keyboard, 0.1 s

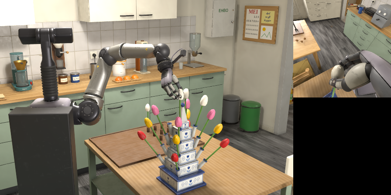R 129 375 1303, 58 81 -8, -44 24 -86, 25, tips 13 17 105, 20 53 106, 5 55 105, -8 35 51. Base. Camera 833, 0 28 96, 100 1 0

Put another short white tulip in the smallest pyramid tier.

> a2 f2 s1 l1 x15
